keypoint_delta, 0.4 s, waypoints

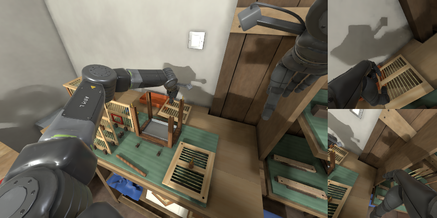R 249 191 265, 0 100 0, 61 0 80, 96, tips 15 -12 123, 21 106 124, 4 106 125, -13 107 122, -28 104 102. L 49 472 678, -11 99 4, -38 0 -92, 19, tips 17 -23 106, 17 -71 108, 6 -43 74, -10 -40 66, -21 -39 60. Base. Head 37 37. Camera 1416, -1 62 78, 100 2 0

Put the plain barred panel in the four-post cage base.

R500500500t500500500 L523568536500501508496500500t500500500i500501500m500500500r500500501l500499499 B500500500
